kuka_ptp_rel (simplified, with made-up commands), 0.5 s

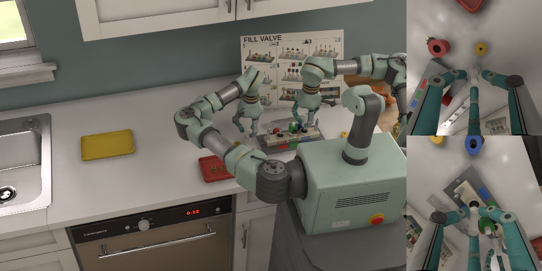R joints 101 19 -95 101 -113 105 112, 466 -37 93, 0 0 -100, -45 89 0, 19, tips 0 -18 146, 16 8 146, -15 9 146. L joints 84 36 -79 102 -135 122 95, 497 170 55, -1 0 -100, 32 95 0, 33, tips 0 24 147, 21 -12 147, -21 -12 146. Torso joints 370. Base. Camera -814 535 1312, 72 -10 -69, -16 -99 -2

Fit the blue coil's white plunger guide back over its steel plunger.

R: PTP_REL {A1 -2.20, A2 0.08, A3 -0.81, A4 0.63, A5 -1.65, A6 -1.61, A7 1.36}
R: GRIP(4.3)
L: PTP_REL {A1 -3.03, A2 0.01, A3 -0.43, A4 -0.04, A5 -1.40, A6 -2.58, A7 1.10}
L: GRIP(32.9)
